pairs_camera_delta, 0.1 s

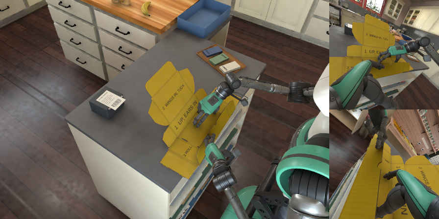R 191 41 1276, -13 54 83, -78 46 -43, 96, tips 16 -12 123, 24 103 125, 6 107 125, -10 40 66, -21 39 59. L 241 144 1120, 57 -16 81, 74 52 -43, 96, tips 15 12 123, 24 -104 125, 7 -110 125, -10 -40 66, -22 -39 60. Base. Camera 1871, 0 -65 -76

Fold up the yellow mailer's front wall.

R: position x=+4 y=+11 z=+12 rotation rx=+0.1 ry=+0.6 rz=-1.3 grip=-9 thumb thumb_x=+3 thumb_y=+8 thumb_z=+2 index index_x=+4 index_y=-12 index_z=+3 middle middle_x=+0 middle_y=+0 middle_z=+0 ring ring_x=+0 ring_y=+0 ring_z=+0 little little_x=-1 little_y=+0 little_z=+0 | L: position x=+11 y=+7 z=-1 rotation rx=+3.3 ry=+3.2 rz=-2.4 thumb thumb_x=+0 thumb_y=-1 thumb_z=+0 index index_x=+1 index_y=-2 index_z=-1 middle middle_x=-2 middle_y=+0 middle_z=-1 ring ring_x=+0 ring_y=+0 ring_z=+0 little little_x=+1 little_y=+0 little_z=-1 | base forward=+0 left=+0 turn_left=+0.0
